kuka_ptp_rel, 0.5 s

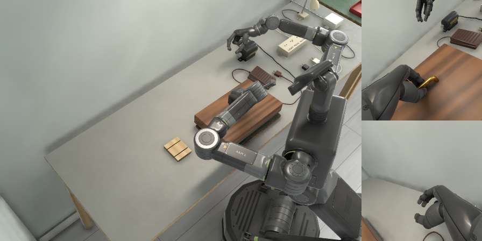R joints 105 95 -91 101 120 -46 23, 483 -419 182, 15 70 -70, 98 -21 0, 25, tips 15 27 124, 24 67 126, 7 66 125, -10 40 66, -21 39 59. L joints 95 2 -81 114 58 -87 79, 346 -153 115, -10 -4 -99, -83 56 6, 0, tips 16 -42 123, 22 -53 125, 5 -49 122, -12 -47 121, -28 -52 109. Torso joints 191. Base. Camera 191 958 1406, 23 -56 -80, -91 -41 3

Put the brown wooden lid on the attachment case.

L: PTP_REL {A1 -1.13, A2 0.06, A3 -1.21, A4 -0.20, A5 -1.04, A6 0.62, A7 -0.18}
L: SET_thumb({thumb_x 0.3, thumb_y 1.2, thumb_z 1.1})
L: SET_little({little_x 0.0, little_y 1.5, little_z -0.7})
